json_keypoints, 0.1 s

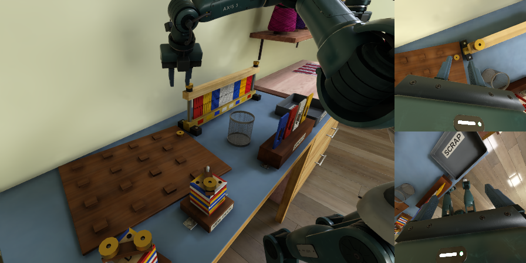R 400 -116 301, 0 0 -100, 0 -100 0, 110. L 426 472 225, 42 -2 -91, -6 -100 0, 39. Base. Camera -196 607 439, 81 -25 -53, -29 -96 2
{"right": {"points": [400.1, -116.4, 421.3, 400.3, -51.3, 301.4, 400.1, -181.3, 301.3]}, "left": {"points": [375.2, 475.0, 333.9, 424.3, 442.9, 225.2, 427.6, 501.4, 225.2]}, "base": [0.0, 0.0, 0.000]}

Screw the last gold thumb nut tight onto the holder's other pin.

{"right": {"points": [400.1, -116.4, 421.5, 400.3, -51.3, 301.6, 400.1, -181.3, 301.4]}, "left": {"points": [381.7, 474.9, 284.5, 432.4, 443.1, 176.4, 435.9, 501.6, 176.7]}, "base": [0.0, 0.1, 0.000]}
